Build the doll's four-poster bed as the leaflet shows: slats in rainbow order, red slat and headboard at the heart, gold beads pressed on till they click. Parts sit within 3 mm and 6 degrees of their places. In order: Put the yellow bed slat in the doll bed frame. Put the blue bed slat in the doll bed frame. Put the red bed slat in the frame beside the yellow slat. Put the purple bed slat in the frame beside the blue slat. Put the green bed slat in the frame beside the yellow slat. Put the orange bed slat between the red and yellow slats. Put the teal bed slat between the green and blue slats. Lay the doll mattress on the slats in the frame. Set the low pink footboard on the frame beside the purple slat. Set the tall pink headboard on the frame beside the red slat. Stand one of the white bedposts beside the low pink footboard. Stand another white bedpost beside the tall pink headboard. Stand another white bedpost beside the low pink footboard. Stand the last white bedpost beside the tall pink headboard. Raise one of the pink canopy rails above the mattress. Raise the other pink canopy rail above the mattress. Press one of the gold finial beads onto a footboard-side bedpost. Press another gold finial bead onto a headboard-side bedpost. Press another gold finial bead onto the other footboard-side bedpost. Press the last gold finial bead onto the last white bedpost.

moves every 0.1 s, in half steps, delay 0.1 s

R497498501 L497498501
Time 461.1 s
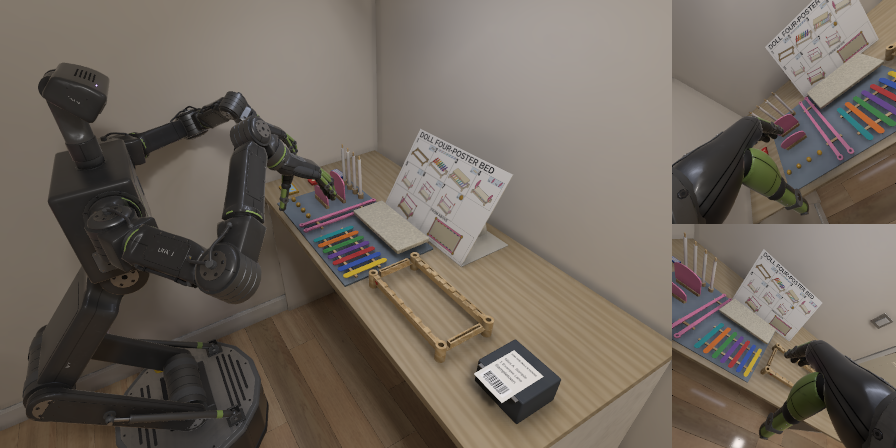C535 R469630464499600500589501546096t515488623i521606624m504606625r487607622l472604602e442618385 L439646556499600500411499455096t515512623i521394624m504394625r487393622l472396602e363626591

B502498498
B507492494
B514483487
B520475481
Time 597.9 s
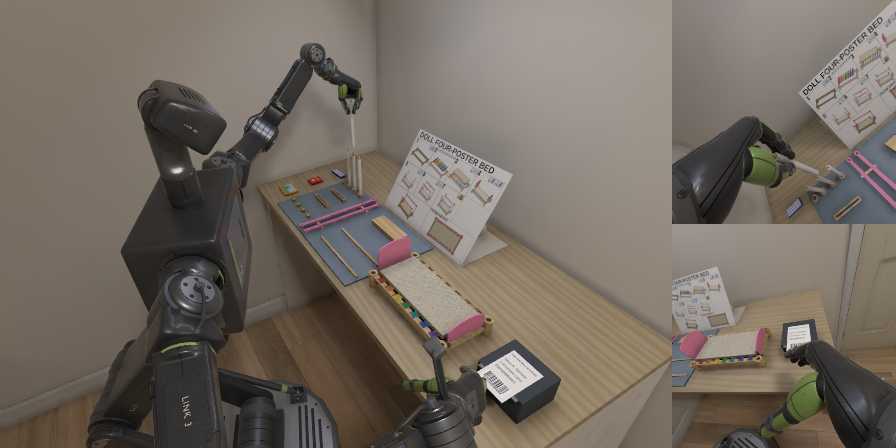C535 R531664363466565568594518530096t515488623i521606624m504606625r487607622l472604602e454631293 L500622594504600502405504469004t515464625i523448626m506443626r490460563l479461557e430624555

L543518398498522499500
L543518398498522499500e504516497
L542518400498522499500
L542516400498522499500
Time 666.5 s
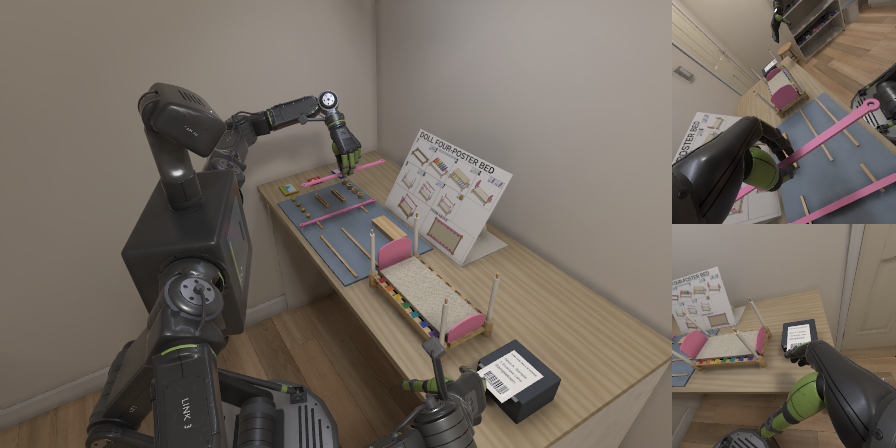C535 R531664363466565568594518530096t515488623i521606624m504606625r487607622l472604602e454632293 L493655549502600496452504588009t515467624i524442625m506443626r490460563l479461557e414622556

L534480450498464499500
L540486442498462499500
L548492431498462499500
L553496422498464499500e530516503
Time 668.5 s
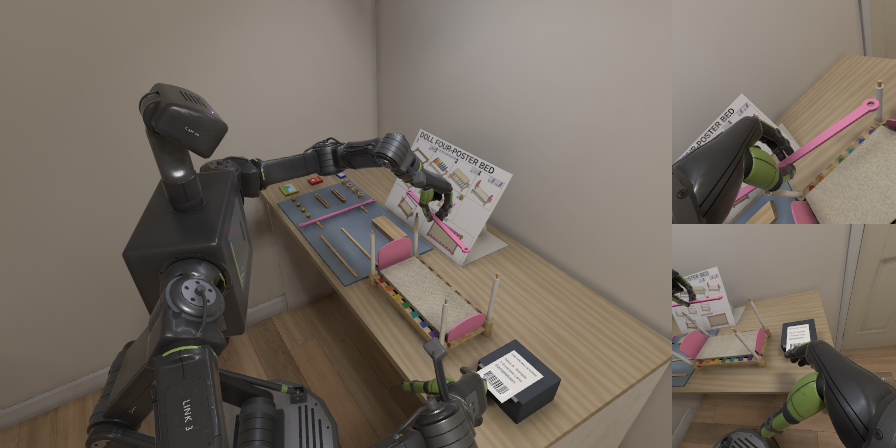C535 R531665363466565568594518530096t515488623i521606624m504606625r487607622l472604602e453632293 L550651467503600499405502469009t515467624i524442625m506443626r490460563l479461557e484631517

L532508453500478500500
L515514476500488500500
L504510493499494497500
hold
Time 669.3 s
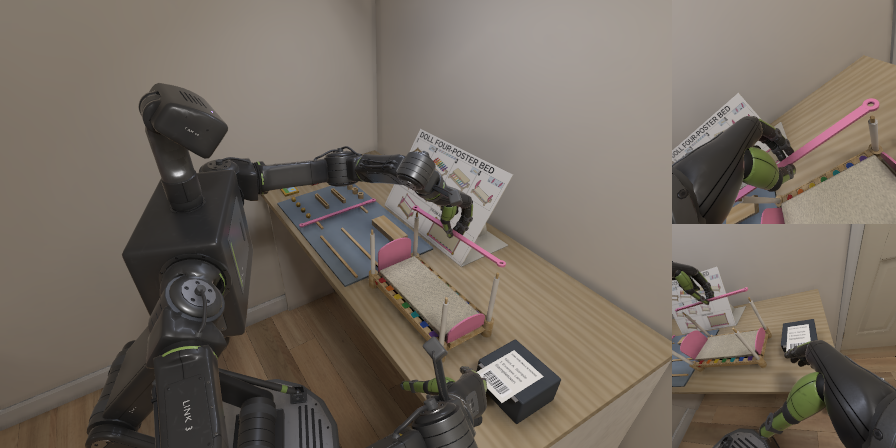C535 R531665363466565568594518530096t515488623i521606624m504606625r487607622l472604602e453632293 L558653455503600500412503452009t515467624i524442625m506443626r490460563l479461557e492630502

L496498503
hold
hold
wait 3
L497498505
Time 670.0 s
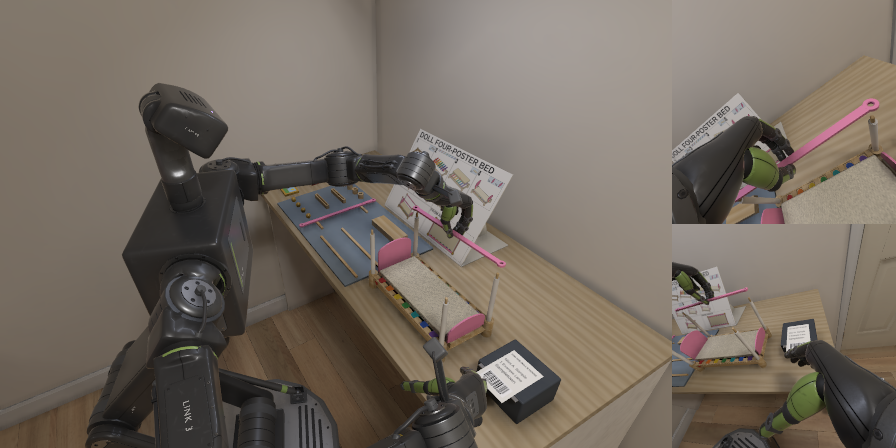C535 R531665363466565568594518530096t515488623i521606624m504606625r487607622l472604602e453632293 L558653455503600500412503452009t515467624i524442625m506443626r490460563l479461557e491630502

hold
hold
hold
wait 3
L499506502504504502500
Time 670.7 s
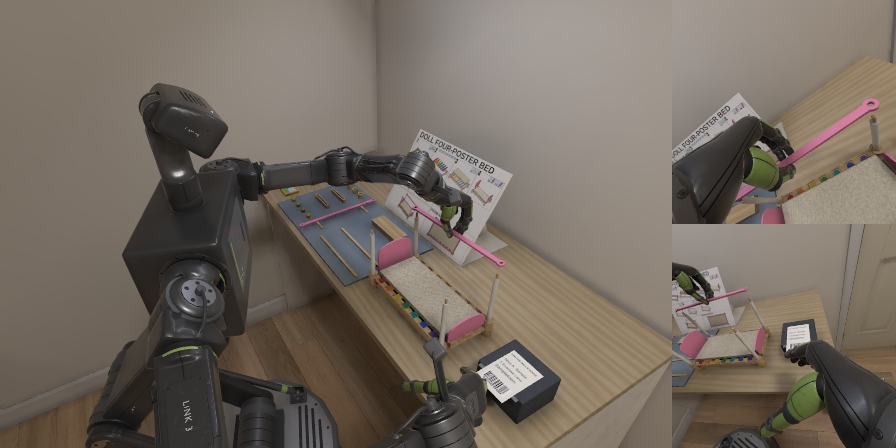C535 R531665363466565568594518530096t515488623i521606624m504606625r487607622l472604602e453632293 L558653456503600500412503452009t515467624i524442625m506443626r490460563l479461557e491630502

L500514500506506506500e504492493
L500514500e503494495
L499508502e502502496
L498506504
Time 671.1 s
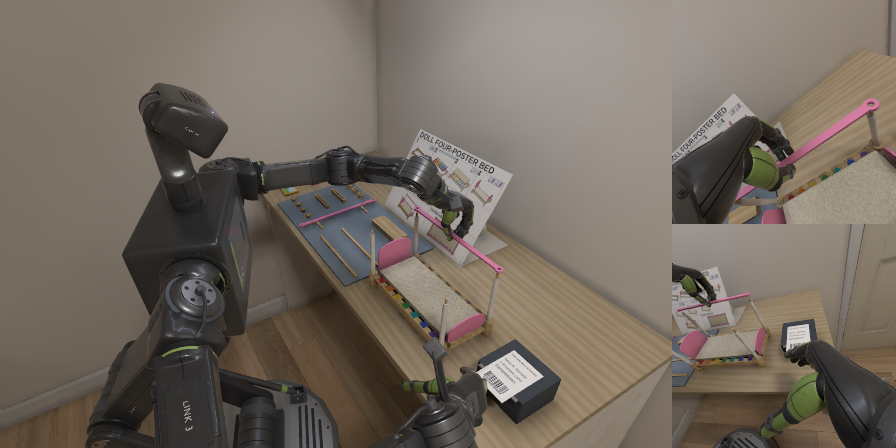C535 R531665363466565568594518530096t515488623i521606624m504606625r487607622l472604602e453631293 L559656455501600503411502455009t515467624i524442625m506443626r490460563l479461557e492630502

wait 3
L497498501
hold
hold
L497500501
L497504501
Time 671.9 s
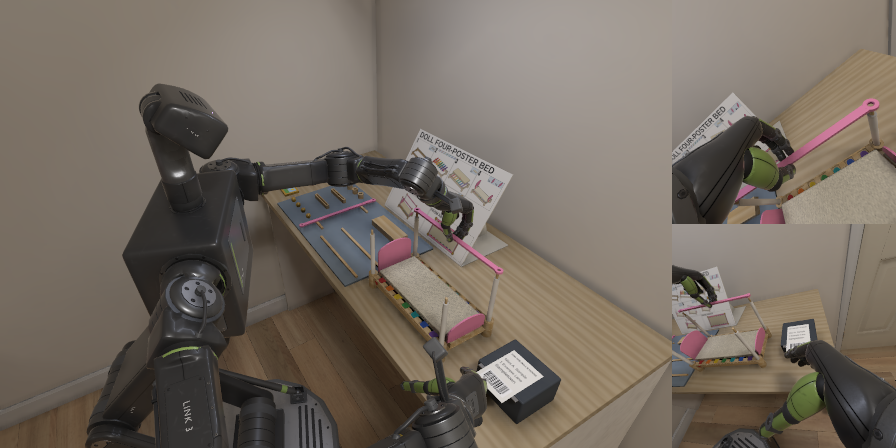C535 R531665363466565568594518530096t515488623i521606624m504606625r487607622l472604602e453632293 L559657456501600503411502455009t515467624i524442625m506443626r490460563l479461557e491631502

L497506501
L496506503
L496504503
L499504502
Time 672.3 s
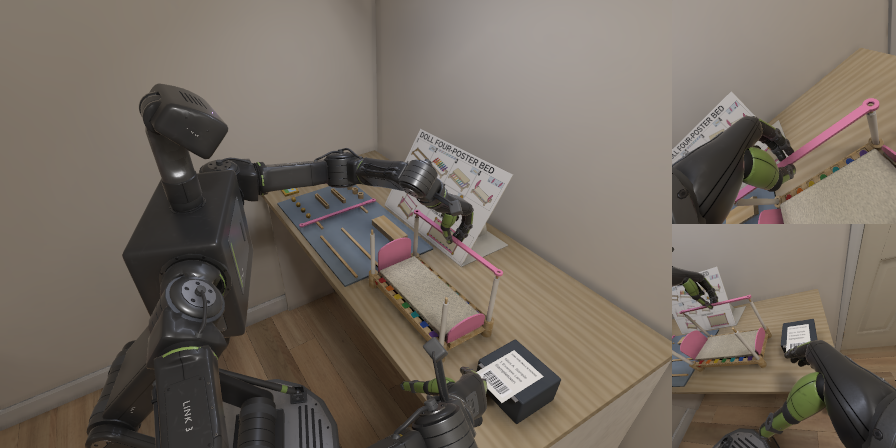C535 R531665363466565568594518530096t515488623i521606624m504606625r487607622l472604602e453632293 L559658456501600503411502455009t515467624i524442625m506443626r490460563l479461557e491631502

hold
hold
hold
L496498503
hold
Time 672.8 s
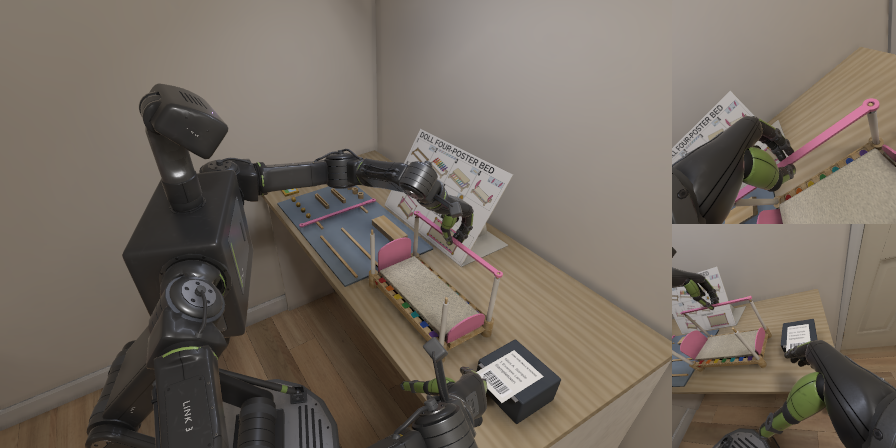C535 R531665363466565568594518530096t515488623i521606624m504606625r487607622l472604602e453632293 L559659456501600503411502455009t515467624i524442625m506443626r490460563l479461557e491632502

hold
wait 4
Re504492502 L497502501
L497508501
L499510502
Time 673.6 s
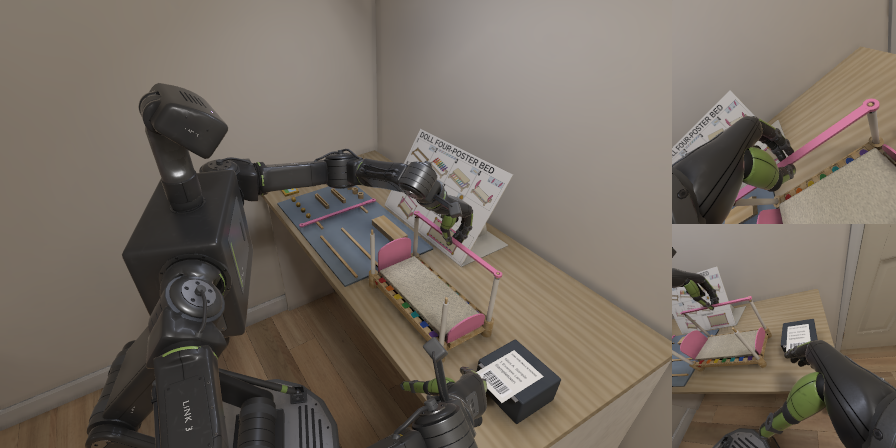C535 R531665363466565568594518530096t515488623i521606624m504606625r487607622l472604602e453631293 L558659456501600503411502455009t515467624i524442625m506443626r490460563l479461557e491632502

L499512502
hold
L496500503t501498499r500499499
Lt500499500m500501500r500500499
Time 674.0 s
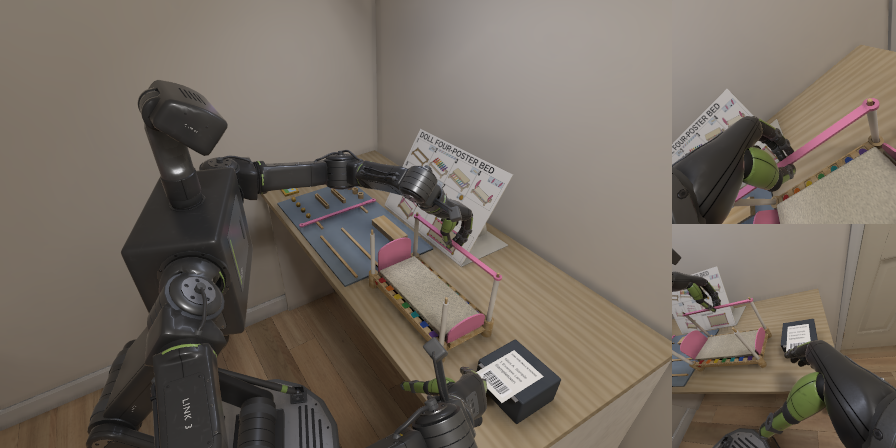C535 R531665363466565568594518530096t515488623i521606624m504606625r487607622l472604602e453631293 L559662456501600503411502455009t515467624i524442625m506443625r490460563l479461557e491633502

Lt500501500i500499500m500499500r500501500
Lt500503500i500496500m500496500r500500501
Lt500504500i500495500m500495500
Lm500495500
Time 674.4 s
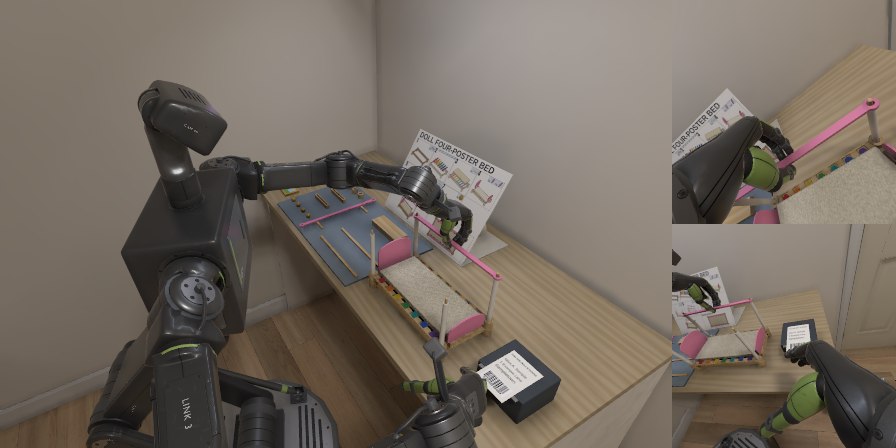C535 R531665363466565568594518530096t515488623i521606624m504606625r487607622l472604602e453631293 L559662456501600503411502455013t515469624i524440625m506440625r491460563l479461557e491633502

Lt500501500i500497500m500496500r500500501l500500501
Lr500500502l500500502
hold
hold
L497474501l500500501
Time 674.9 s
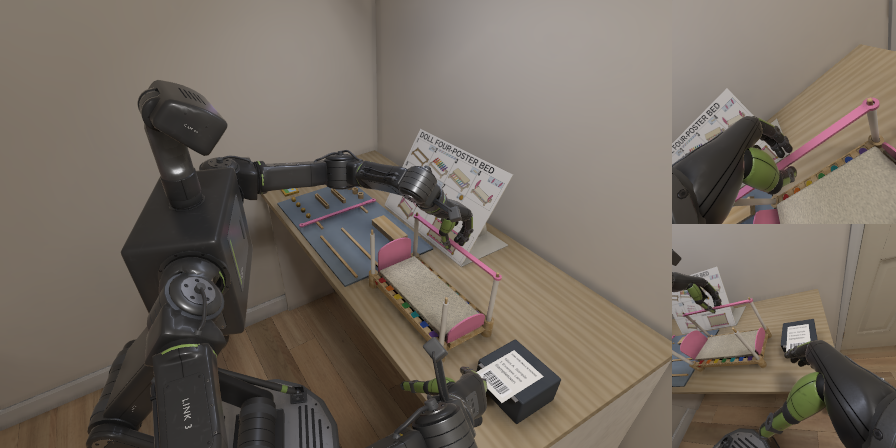C535 R531665363466565568594518530096t515488623i521606624m504606625r487607622l472604602e453631293 L559662456501600503411502455019t515471624i524436625m506436625r491460565l479461558e491633502

L497446501
L497422501
L494410506
L484406521
